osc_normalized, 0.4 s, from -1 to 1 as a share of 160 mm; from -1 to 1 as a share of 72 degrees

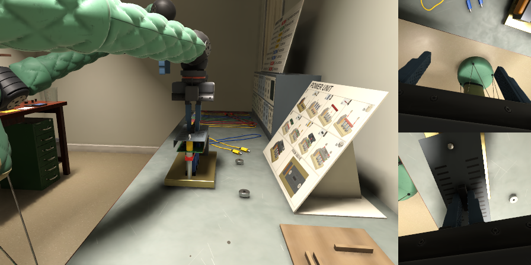R 798 4 947, 0 0 -100, 100 -5 0, 11. L 671 310 1092, 0 1 -100, 0 -100 -1, 110. Camera 841 -711 1107, -4 97 -24, 100 4 1

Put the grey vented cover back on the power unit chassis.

[0.001, -0.001, -0.007, 0.000, 0.000, 0.000, 0.48, 0.000, 0.000, 0.000, 0.000, 0.000, 0.000, -0.99]
